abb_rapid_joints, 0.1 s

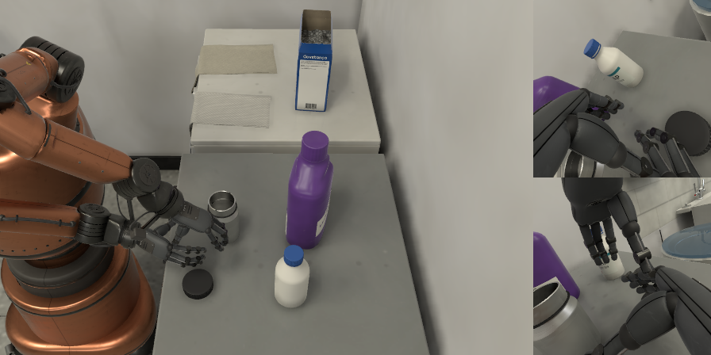R joints -21 112 46 73 -31 -23 20, 252 464 82, -50 79 -35, 85 53 -2, 81, tips 13 -16 100, 21 91 103, 3 96 102, -10 96 99. L joints -16 62 -75 128 141 16 -79, 298 491 118, -3 0 -100, -9 -100 0, 81, tips 14 13 102, 18 -85 105, 3 -90 105, -11 -90 102. Torso joints 235. Camera 953 620 1033, -68 1 -73, 1 100 1
T_ROB_R: MoveAbsJ [-20.6,112.1,45.6,73.5,-30.9,-22.6,19.9], vmax, fine, tool0;
T_ROB_R: g_MoveTo 80.6;
T_ROB_R: Set_thumb [12.8,-16.2,99.8];
T_ROB_R: Set_index [21.3,91.1,103.0];
T_ROB_R: Set_middle [3.4,95.8,102.0];
T_ROB_R: Set_ring [-10.3,96.3,99.0];
T_ROB_L: MoveAbsJ [-15.6,62.4,-75.2,128.1,141.3,15.9,-78.6], vmax, fine, tool0;
T_ROB_L: g_MoveTo 80.6;
T_ROB_L: Set_thumb [13.7,13.4,102.3];
T_ROB_L: Set_index [17.7,-85.4,105.4];
T_ROB_L: Set_middle [3.5,-89.6,105.2];
T_ROB_L: Set_ring [-10.8,-90.2,102.3];
Set_torso [234.6];

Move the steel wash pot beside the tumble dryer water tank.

T_ROB_R: MoveAbsJ [-21.3,112.7,45.6,73.1,-30.9,-22.5,19.8], vmax, fine, tool0;
T_ROB_R: Set_thumb [12.9,-16.3,99.8];
T_ROB_R: Set_index [19.3,91.1,103.0];
T_ROB_R: Set_middle [3.5,95.7,101.9];
T_ROB_R: Set_ring [-10.4,96.2,98.6];
T_ROB_L: MoveAbsJ [-18.8,54.7,-75.1,127.1,136.8,8.1,-77.9], vmax, fine, tool0;
T_ROB_L: Set_thumb [26.7,20.4,99.3];
T_ROB_L: Set_index [17.9,-89.0,103.8];
T_ROB_L: Set_middle [3.5,-89.8,105.2];
T_ROB_L: Set_ring [-10.7,-90.1,102.3];
